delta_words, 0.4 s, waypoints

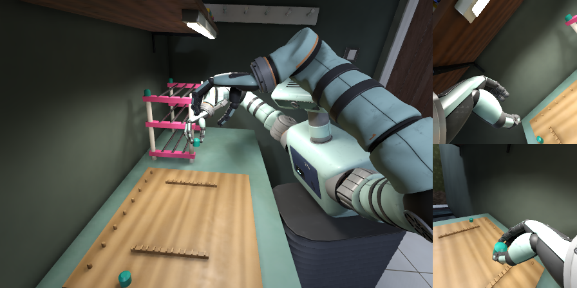R -61 304 680, 12 83 -54, -92 -11 -38, 20, tips 13 24 105, 19 57 107, 3 56 108. L -9 125 410, -42 91 2, 91 42 -4, 40, tips 13 -11 105, 17 -64 105, 4 -65 106. Base. Camera 512, 2 42 91, 100 -4 0

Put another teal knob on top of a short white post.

R left 1 down 1 close 15t500507499i500496499m500497499 L left 1 near 1 tipaway 0 open 1t500501500i500499501m500500500 B457399445
